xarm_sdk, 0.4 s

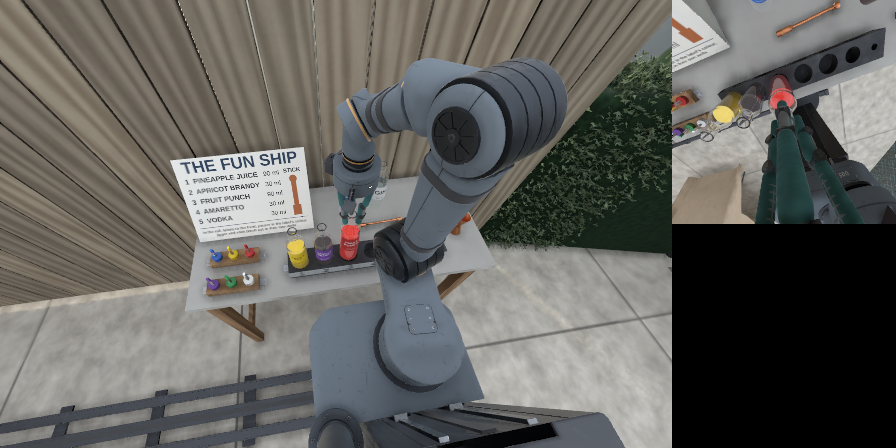R 390 57 270, 0 1 -100, 38 -92 0, 26. Camera 9 158 839, 54 -8 -84, -15 -99 0
arm.set_servo_cartesian([389.9, 57.1, 269.8, -179.7, -0.3, 22.4])
arm.set_gripper_position(173)

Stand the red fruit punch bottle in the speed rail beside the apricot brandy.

arm.set_servo_cartesian([389.6, 57.6, 240.6, -179.8, -0.2, 22.2])
arm.set_gripper_position(96)
